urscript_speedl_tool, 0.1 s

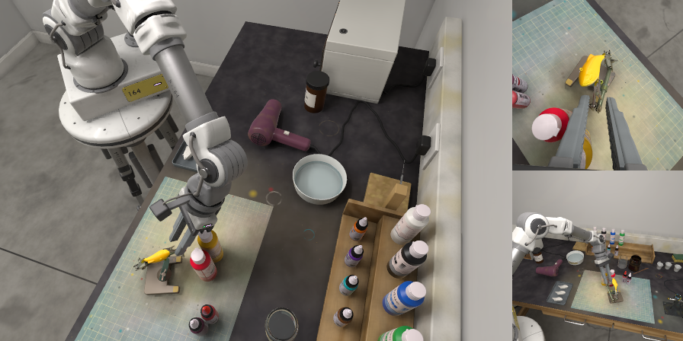R -186 634 231, -47 85 -22, -48 -4 88, 22. Camera 735, -4 84 53, 100 4 0

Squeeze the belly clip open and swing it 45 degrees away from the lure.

speedl(in_tool([0.000, 0.000, 0.000, 0.00, 0.00, 0.00]), a=5)
rq_move(185)
